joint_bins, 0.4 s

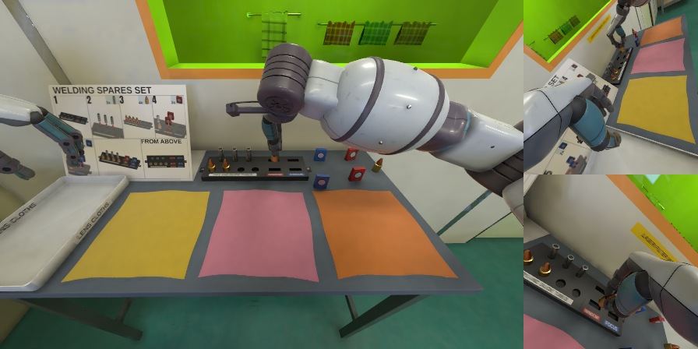R joints 123 35 -74 119 49 -100 71, 737 -38 117, 10 -10 -99, 100 2 10, 6, tips 21 42 153, 30 68 154, 6 69 155. L joints 116 94 -59 117 115 -73 -24, 567 447 181, -1 0 -100, -66 75 0, 50, tips 21 -23 153, 30 -93 155, 5 -93 154. Torso joints 243. Base. Head 0 40. Camera 274 0 399, 76 0 -64, 0 -100 0

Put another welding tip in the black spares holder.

132 94 121 108 121 125 134 0 128 128 128 128 128 128 128 127 127 128 128 128 128 128 127 128 107 128 128 128 128 128 128 128 128 128 127 128 128 128 128 128
